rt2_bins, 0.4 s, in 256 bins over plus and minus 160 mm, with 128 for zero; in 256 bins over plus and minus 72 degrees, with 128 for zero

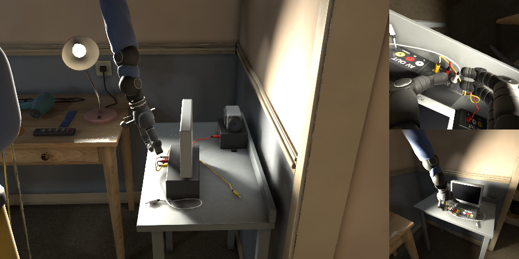R -97 -745 71, -29 -13 -95, 83 -52 -19, 23, tips 0 -24 159, 15 22 161, -15 22 160. Base. Camera -954 124 787, 55 -70 -46, -79 -62 0

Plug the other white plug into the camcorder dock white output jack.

0 106 150 132 117 150 182 216 128 128 128 128 128 128 128 128 128 128 128 128
